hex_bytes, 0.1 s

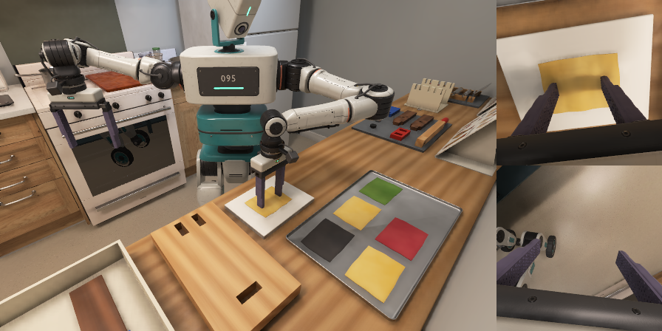R -481 368 698, 0 100 0, -100 0 2, 128. L 64 535 630, 0 100 0, -73 0 -68, 71. Base. Camera 565, -1 55 84, 100 1 0

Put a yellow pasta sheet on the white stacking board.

8008008008008008000008217CA77D80080080070B800800800
